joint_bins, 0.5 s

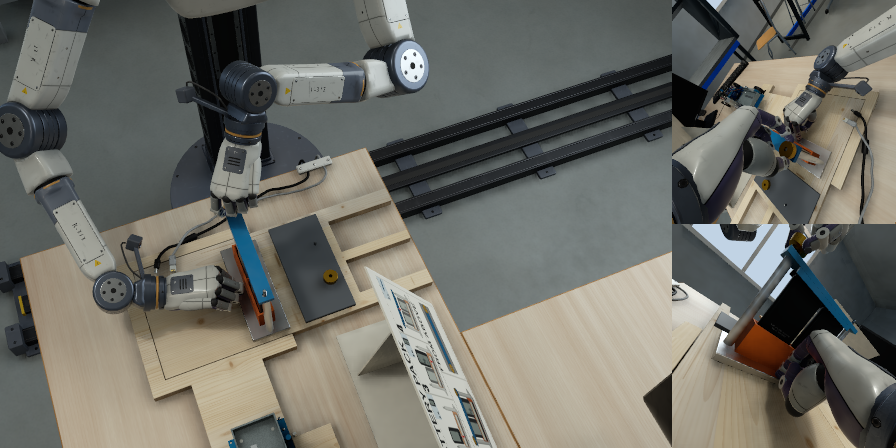R joints 28 38 -45 62 -41 60 71, 541 -171 38, 18 63 -75, 19 73 66, 0, tips 21 44 80, 17 48 124, 6 44 74, -10 40 66, -23 39 60. L joints 48 3 -65 105 24 -90 42, 452 -137 198, 0 0 -100, -82 57 0, 4, tips 4 -35 124, 26 -63 125, 7 -44 70, -10 -42 62, -21 -41 56. Torso joints 733. Camera 1143 -249 1340, -45 20 -87, 37 93 2

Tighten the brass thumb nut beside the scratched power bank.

128 128 128 128 128 128 128 0 128 128 128 128 127 127 128 128 128 128 128 128 128 128 128 128 128 128 128 128 128 128 30 123 149 132 132 109 133 128 128 128 128 128 128 128 128 128 128
